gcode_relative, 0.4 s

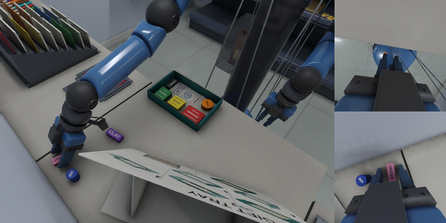R 802 -254 821, 55 -14 -82, -25 -97 0, 46. L 235 173 761, 16 -14 -98, -7 -99 13, 19. Base. Camera 818 134 1384, -50 -35 -79, -62 79 4

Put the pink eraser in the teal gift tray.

T1 G91 G1 X0.0 Y0.0 Z0.0 A0.0 B0.0 C0.0 S18.3
